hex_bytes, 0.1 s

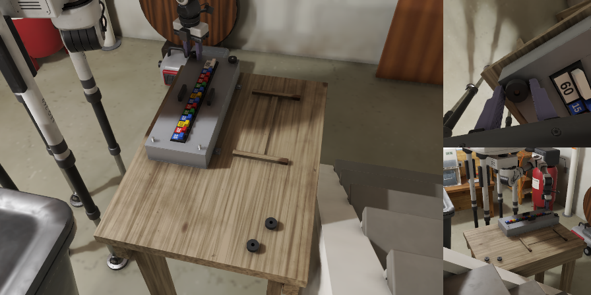R -124 777 1135, 0 100 0, 85 0 -53, 36. Base. Camera 856, -3 74 67, 100 4 0

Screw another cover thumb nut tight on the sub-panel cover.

80080080080480452CCA0800800800
